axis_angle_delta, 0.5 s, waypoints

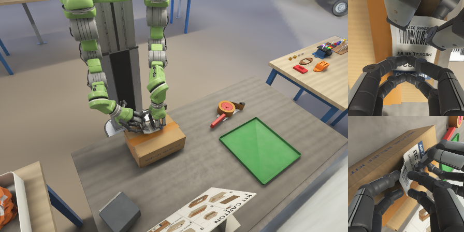R 500 -124 138, 31 61 -73, 33 66 68, 10, tips 19 -16 148, 18 10 146, -18 10 146, -18 -13 146. L 519 -45 118, 1 -2 -100, -100 3 -1, 0, tips 19 8 143, 18 -4 143, -18 -5 143, -18 6 143. Base. Camera 1091 -368 910, -54 41 -73, 54 84 7

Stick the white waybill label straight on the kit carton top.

right position: 0.1 -1.8 1.5; rotation: -0.66 0.38 -0.65 4.0; gripper: 1.2; thumb: 0.0 0.3 -0.3; index: 0.0 0.4 0.1; middle: 0.0 0.4 0.1; ring: 0.0 -0.2 0.1
left position: -0.1 0.4 -1.6; rotation: 0.90 0.36 0.24 1.3; thumb: -0.1 -0.1 0.1; index: 0.0 0.4 -0.1; middle: 0.0 0.4 -0.1; ring: 0.0 -0.5 -0.1
base: 0.0 0.0 0.0
